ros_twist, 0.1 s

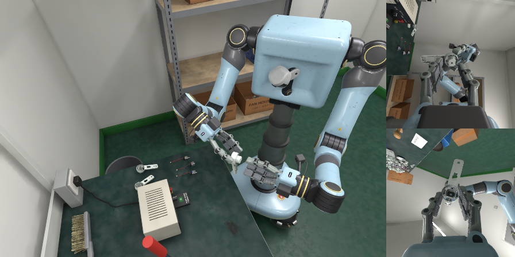R 515 -78 345, 18 83 -53, -97 6 -22, 38. L 523 -22 337, -7 -100 -1, 4 -1 100, 36. Camera 967 66 942, -60 -38 -70, -47 88 -8

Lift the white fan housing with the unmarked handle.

right_twist: {linear: {x: 0.000, y: 0.000, z: 0.000}, angular: {x: 0.00, y: 0.00, z: 0.00}}
right_gripper: {position: 0.029}
left_twist: {linear: {x: -0.003, y: 0.001, z: 0.013}, angular: {x: 0.21, y: 0.07, z: 0.04}}
left_gripper: {position: 0.036}
